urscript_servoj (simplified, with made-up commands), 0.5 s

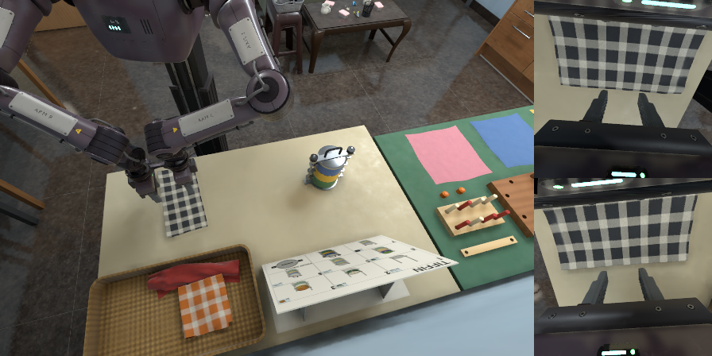R joints 72 11 -105 85 -70 -16 49, 398 4 84, 0 0 -100, 90 43 0, 48. L joints 67 33 -103 105 -70 -26 95, 352 104 83, 0 0 -100, -91 -42 0, 48. Torso joints 845. Base. Camera 746 410 844, -50 -5 -86, -11 99 1
right: servoj([1.2501, 0.1850, -1.8411, 1.4881, -1.2169, -0.2876, 0.8534])
right: rq_move(143)
left: servoj([1.1608, 0.5814, -1.7890, 1.8388, -1.2214, -0.4501, 1.6510])
left: rq_move(144)
set_torso([0.845])
set_base([0.000, 0.000, 0.0000])

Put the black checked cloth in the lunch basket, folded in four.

right: servoj([1.1404, 0.1323, -1.9068, 1.3204, -1.0814, -0.3256, 0.7539])
left: servoj([1.0707, 0.5091, -1.8553, 1.6523, -1.0645, -0.4737, 1.5112])
set_base([0.000, 0.000, 0.0002])
